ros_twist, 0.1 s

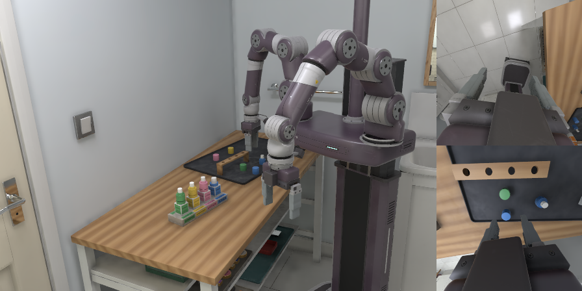R 62 -462 126, 2 0 -100, -92 -40 -2, 50. L 482 172 212, 0 0 -100, 0 -100 0, 94. Base. Camera 1182 909 742, -53 -78 -32, -82 58 -5

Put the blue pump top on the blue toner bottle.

right_twist: {linear: {x: -0.191, y: -0.080, z: -0.063}, angular: {x: 0.01, y: 0.02, z: 1.03}}
right_gripper: {position: 0.050}
left_twist: {linear: {x: -0.004, y: -0.002, z: 0.002}, angular: {x: 0.00, y: 0.00, z: 0.00}}
left_gripper: {position: 0.094}
cmd_vel: {linear: {x: 0.000, y: 0.000}, angular: {z: 0.00}}
